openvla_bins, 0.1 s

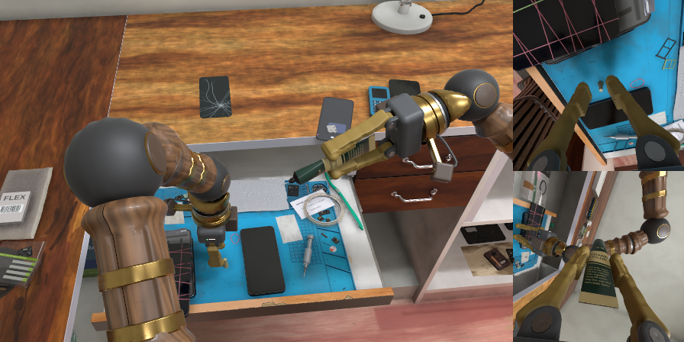R 110 -17 630, -90 42 -4, -23 -56 -80, 28. L -78 157 891, 0 69 72, -2 -72 69, 24. Camera 812, 0 -68 -73

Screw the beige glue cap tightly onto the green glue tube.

130 126 126 141 120 131 64 128 128 128 128 128 128 61
